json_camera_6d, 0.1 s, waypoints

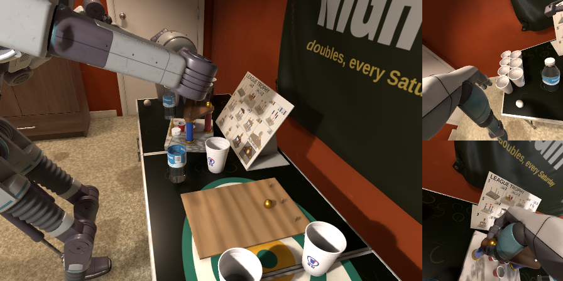R -92 -223 1213, -4 85 53, 98 13 -12, 16, tips 23 40 153, 34 75 154, 10 79 155. L -432 -434 1333, -4 84 54, -69 37 -62, 119, tips 21 14 152, 30 -130 154, 6 -130 154. Base. Camera 624, 5 -85 -52
{"right": {"position": [-0.092, -0.223, 1.213], "rotation": [0.172, -0.519, 0.838, 0.984, 0.129, -0.122], "gripper": 0.016, "thumb": [0.023, 0.040, 0.153], "index": [0.034, 0.075, 0.154], "middle": [0.010, 0.079, 0.155]}, "left": {"position": [-0.432, -0.434, 1.333], "rotation": [0.721, 0.396, -0.569, -0.692, 0.368, -0.621], "gripper": 0.119, "thumb": [0.021, 0.014, 0.152], "index": [0.030, -0.130, 0.154], "middle": [0.006, -0.130, 0.154]}, "base": [0.000, 0.000, 0.000]}

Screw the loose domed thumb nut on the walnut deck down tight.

{"right": {"position": [-0.092, -0.222, 1.211], "rotation": [0.543, -0.416, 0.730, 0.839, 0.307, -0.449], "gripper": 0.001, "thumb": [0.023, 0.057, 0.148], "index": [0.033, 0.068, 0.152], "middle": [0.009, 0.068, 0.151]}, "left": {"position": [-0.433, -0.434, 1.332], "rotation": [0.717, 0.393, -0.575, -0.696, 0.366, -0.618], "gripper": 0.119, "thumb": [0.021, 0.014, 0.152], "index": [0.030, -0.130, 0.154], "middle": [0.006, -0.130, 0.154]}, "base": [0.000, 0.000, 0.000]}
